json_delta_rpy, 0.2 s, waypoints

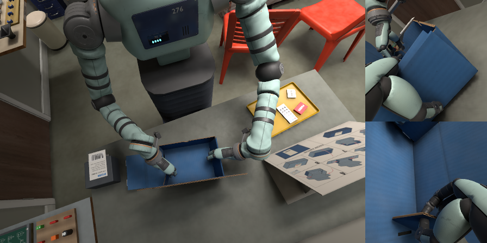R 451 -151 50, 17 -17 -97, 76 65 2, 0, tips 12 30 90, 17 41 91, 5 38 52. L 435 57 30, -3 -21 -98, 13 97 -22, 24, tips 14 -23 104, 17 -60 105, 4 -60 105. Base. Camera 555 -33 803, -38 -1 -93, 25 96 -11

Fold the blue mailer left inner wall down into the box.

{"right": {"position": {"x": 0.9, "y": -2.6, "z": -2.4}, "rotation": {"roll": 0.0, "pitch": 0.0, "yaw": -0.3}, "thumb": {"thumb_x": 5.2, "thumb_y": 19.3, "thumb_z": -11.8}, "index": {"index_x": 3.3, "index_y": -14.9, "index_z": -12.6}, "middle": {"middle_x": 0.0, "middle_y": -0.4, "middle_z": 0.2}}, "left": {"position": {"x": -0.9, "y": 0.7, "z": 0.6}, "rotation": {"roll": -1.6, "pitch": 0.0, "yaw": 0.0}, "grip": 0.11, "thumb": {"thumb_x": 1.8, "thumb_y": -29.2, "thumb_z": -12.3}, "index": {"index_x": -0.1, "index_y": 16.5, "index_z": -5.0}, "middle": {"middle_x": 0.2, "middle_y": 4.3, "middle_z": -1.7}}, "base": {"forward": 0.5, "left": 0.7, "turn_left": 0.0}}
